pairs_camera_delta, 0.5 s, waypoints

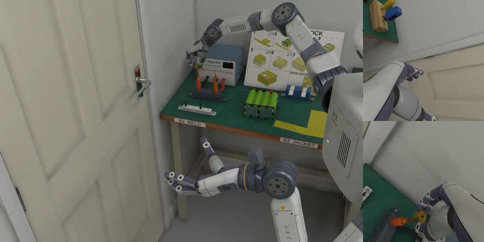R 70 -256 1874, 13 68 72, -93 -18 33, 18, tips 15 29 124, 23 61 125, 6 62 125, -10 43 56, -22 41 51. L 14 90 972, -62 -50 61, 71 -69 14, 96, tips 15 12 123, 21 -106 124, 4 -106 125, -13 -107 122, -28 -104 102. Camera 1073, -6 -81 -59

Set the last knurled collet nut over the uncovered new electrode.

R: position x=+3 y=+1 z=+12 rotation rx=+0.2 ry=-0.8 rz=-0.6 grip=-15 thumb thumb_x=+0 thumb_y=+9 thumb_z=-2 index index_x=-1 index_y=-3 index_z=-1 middle middle_x=+0 middle_y=-5 middle_z=-2 ring ring_x=+0 ring_y=+0 ring_z=+0 little little_x=+0 little_y=+0 little_z=+0 | L: position x=-1 y=+1 z=+0 rotation rx=+0.0 ry=+0.0 rz=-0.1
